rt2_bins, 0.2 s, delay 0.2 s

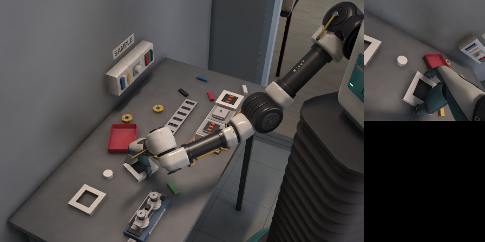R 607 -263 15, 0 0 -100, 37 -93 0, 79, tips 15 0 125, 24 95 126, 6 95 125, -10 40 61, -21 40 55. Base. Camera 748 617 1042, -23 -70 -68, -95 31 0

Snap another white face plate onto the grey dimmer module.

0 124 126 135 128 128 129 84 129 129 129 128 128 128 128 128 128 128 129 127 128 128 128 128 128 128
